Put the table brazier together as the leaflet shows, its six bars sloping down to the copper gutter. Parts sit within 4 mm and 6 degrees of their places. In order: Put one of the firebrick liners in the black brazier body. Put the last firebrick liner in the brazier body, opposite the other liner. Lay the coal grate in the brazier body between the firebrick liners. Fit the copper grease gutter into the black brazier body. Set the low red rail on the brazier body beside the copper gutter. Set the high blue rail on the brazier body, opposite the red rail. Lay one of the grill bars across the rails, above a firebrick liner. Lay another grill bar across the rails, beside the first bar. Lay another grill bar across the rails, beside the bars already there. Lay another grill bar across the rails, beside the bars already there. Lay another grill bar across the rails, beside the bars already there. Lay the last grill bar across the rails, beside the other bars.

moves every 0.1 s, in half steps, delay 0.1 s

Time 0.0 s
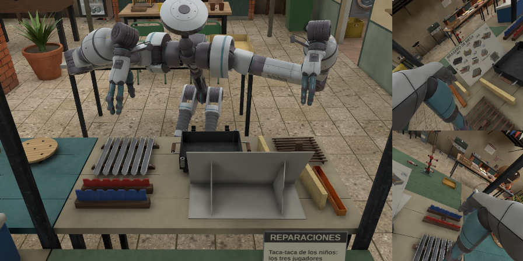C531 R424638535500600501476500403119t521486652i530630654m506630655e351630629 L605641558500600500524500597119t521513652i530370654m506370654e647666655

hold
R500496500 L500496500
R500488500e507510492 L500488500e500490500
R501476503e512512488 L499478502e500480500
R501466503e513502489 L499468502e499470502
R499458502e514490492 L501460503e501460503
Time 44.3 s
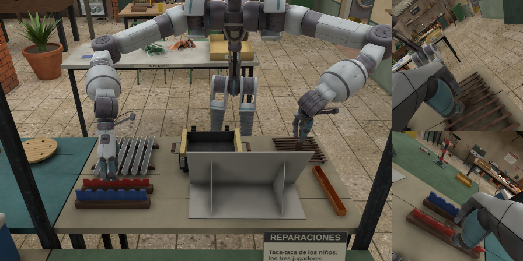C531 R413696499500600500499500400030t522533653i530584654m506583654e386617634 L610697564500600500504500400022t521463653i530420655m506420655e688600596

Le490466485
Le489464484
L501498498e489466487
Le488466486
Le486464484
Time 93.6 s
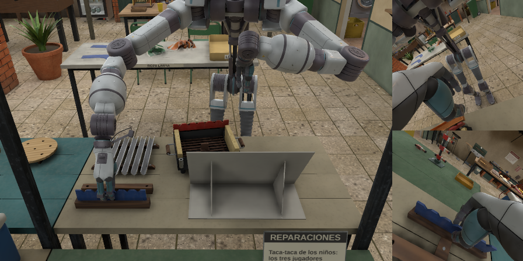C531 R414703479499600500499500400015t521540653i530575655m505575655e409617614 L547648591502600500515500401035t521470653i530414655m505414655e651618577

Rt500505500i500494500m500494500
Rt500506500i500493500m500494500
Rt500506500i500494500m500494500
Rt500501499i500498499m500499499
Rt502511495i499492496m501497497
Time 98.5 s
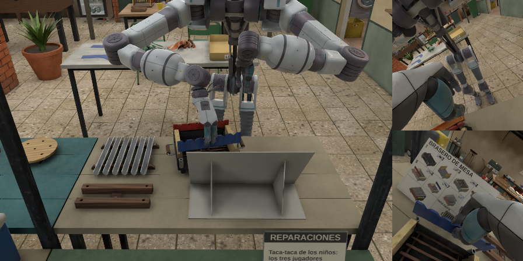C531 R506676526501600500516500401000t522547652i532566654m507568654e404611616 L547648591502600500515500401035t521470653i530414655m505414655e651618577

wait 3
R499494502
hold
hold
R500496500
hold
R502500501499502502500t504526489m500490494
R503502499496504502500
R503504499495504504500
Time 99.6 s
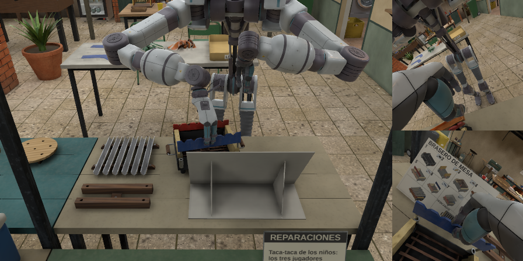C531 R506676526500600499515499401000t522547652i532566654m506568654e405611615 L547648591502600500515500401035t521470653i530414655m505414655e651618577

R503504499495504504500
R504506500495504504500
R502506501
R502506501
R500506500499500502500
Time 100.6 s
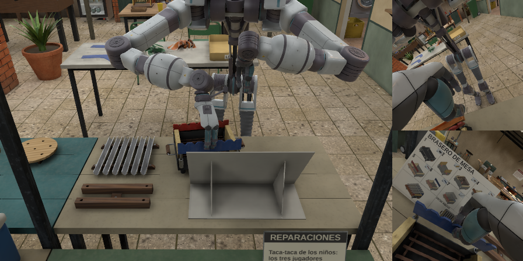C531 R506682525497600495512496401000t522547652i532566654m506568654e407615615 L547648591502600500515500401035t521470653i530414655m505414655e651618577

R499508502
R501508503
R501508503
R500508500
R500508500e502500501
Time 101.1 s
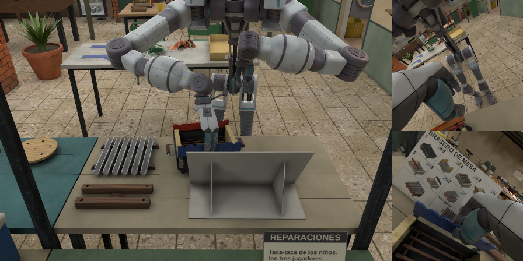C531 R506685526497600495512496401000t522547652i532566654m506568654e407617615 L547648591502600500515500401035t521470653i530414655m505414655e651618577

R500508500e502500501
R500506500e500502500
R499506502e500504500
hold
R500496500
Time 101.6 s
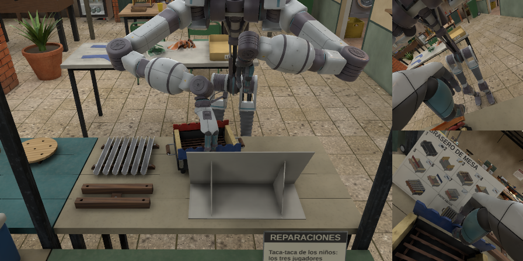C531 R506687526497600495512496401000t522547652i532566654m506568654e407617616 L547648591502600500515500401035t521470653i530414655m505414655e651618577

hold
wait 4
R500500500t503515495i498490496m500495498
Rt500501500i500499500m500499500
Rt500499500i500501500m500501500
hold
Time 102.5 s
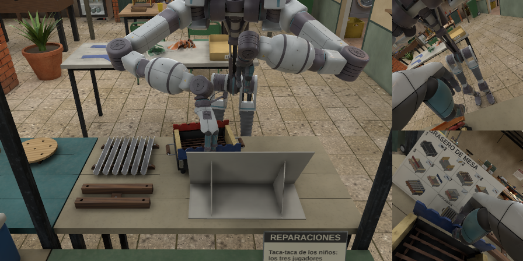C531 R506687525497600495512496401003t522545653i531568655m506569655e407617616 L547648591502600500515500401035t521470653i530414655m505414655e651618577

Rt500500499i500501499m500501499
Rt500499500
Rt500496500i501504500m500505500 L500500500
Rt500495500i500508500m500506500
Rt500496500i499506500
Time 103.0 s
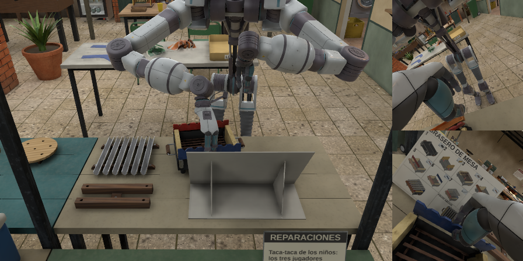C531 R506687525497600495512496401012t522541653i532572654m506574654e407617616 L547648591502600500515500401035t521470653i530414655m505414655e651618577

Rt500499500
R500490500t500500501m500500501
R500470500i499500501
R497454501
R493450500498496499500
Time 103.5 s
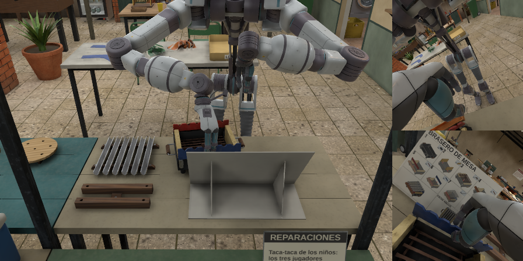C531 R506682525497600495512496401016t522540653i530576655m506575655e406615615 L547648591502600500515500401035t521470653i530414655m505414655e651618577

R476456502498492499500
R450460502497486498500e455462536
R420462505495480497500e438454560
R392468509494472499500e424452587
R371474513492466498500e421452604
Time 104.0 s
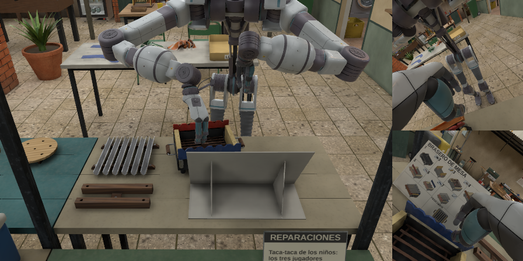C531 R490672526498600491527492404015t522540654i530576655m506575655e394605627 L548648591502600500515500401035t521470653i530414655m505414655e651618577

R361484516491462495500e424452610
R370494522492462493500e438456603
R391500521492466493500e456454581
R409506522494470494500e469462563
R417512525496472495500e477476554
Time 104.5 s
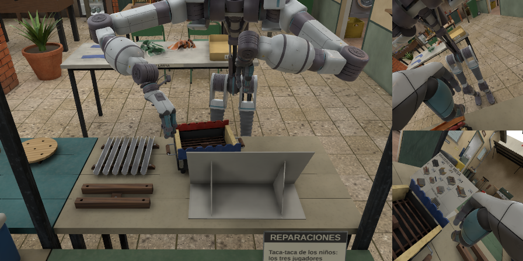C531 R460670531507599485555483418015t522540654i530576655m506575655e379594651 L547648591502600500515500401035t521470653i530414655m505414655e651618577

R423520530496474495500e481498554
R426522533496474495500e485520556
R428530538497474493500
R424532540497470493500
R421532541497468493500
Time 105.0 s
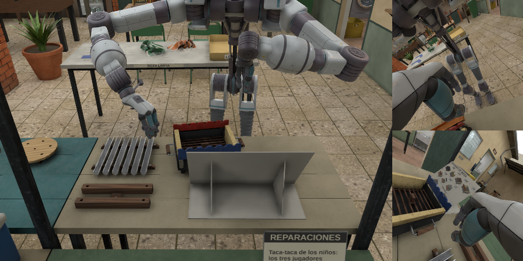C531 R441676540515597483572477435015t522540654i530576655m506575655e375598665 L547648591502600500515500401035t521470653i530414655m505414655e651618577

R418538542497466493500
R402544541496462491500e502528515
R383544542496456491500e508528495
R372544537497454489500e515534472
R371546531499456490500e522538448
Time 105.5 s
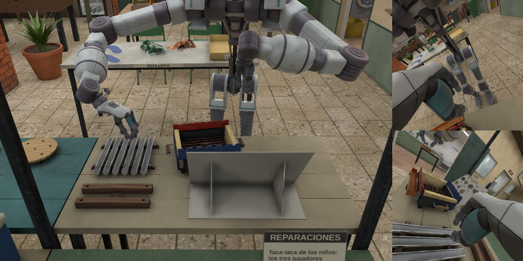C531 R415686551529595487588468465015t522540654i530576655m506575655e376606668 L548648591502600500515500401035t521470653i530414655m505414655e651618577

R381548523501460491500e529540429
R389546517501466494500e538540415
R405546515502470497500e544540408
R424544510504476498500e550536406
R441548509505480499500e559538400
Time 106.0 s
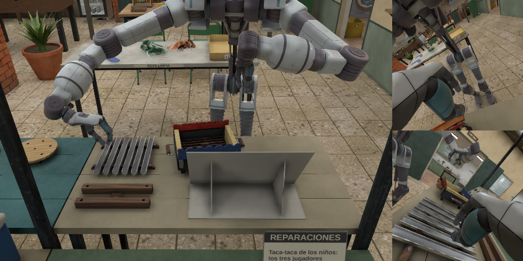C531 R387697556540592495591460492015t522540654i530576655m506575655e386617647 L547648591502600500515500401035t521470653i530414655m505414655e651618577

R459550506504484500500e566538400
R474546501503486502500e575534400
R490532501e557522429
Re527510467
Re503496490
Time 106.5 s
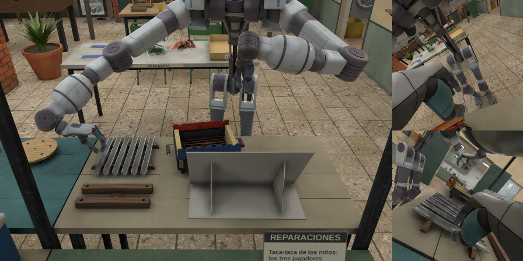C531 R381706557541591499591459499015t522540653i530576655m506575655e400624629 L548648591502600500515500401035t521470653i530414655m505414655e651618577

R501502503502498501500
hold
hold
hold
hold
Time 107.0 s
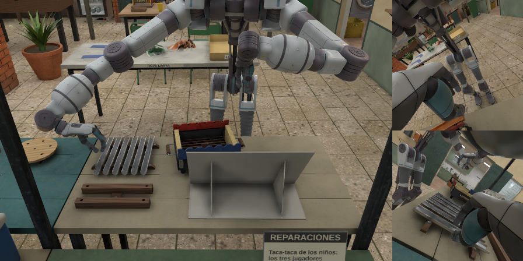C531 R381706557541591500591459500015t522540653i530576655m506575655e401624627 L547648591502600500515500401035t521470653i530414655m505414655e651618577

R500500500
hold
hold
hold
R501498498e484498514 L500498500
R501496498e469496528 L500496500
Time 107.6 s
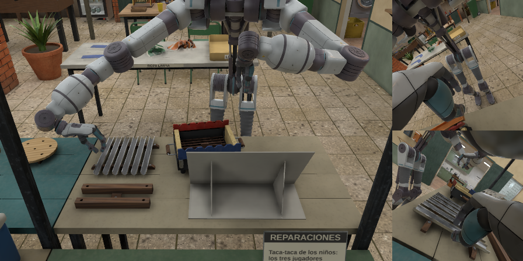C531 R381706557541591500591459500015t522540654i530576655m506575655e400624628 L547648591502600500515500401035t521470653i530414655m505414655e651618577

R498496499e457500537 Le498514487
Re452502541 Le494520482
Re452506541 Le494526480
R498498499e457510537 Le493528477
Re464512532 L500498500e492526479
